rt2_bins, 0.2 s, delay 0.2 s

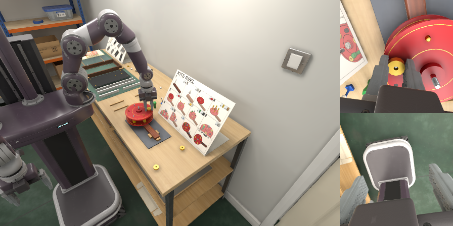R 334 -104 100, 0 0 -100, 0 -100 0, 94. L 149 500 99, 0 0 -100, -42 -91 0, 25. Base. Camera 896 93 755, -62 46 -64, 60 80 0

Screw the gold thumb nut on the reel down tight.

0 128 128 128 128 128 128 0 128 128 128 128 128 50 255 128 128 128
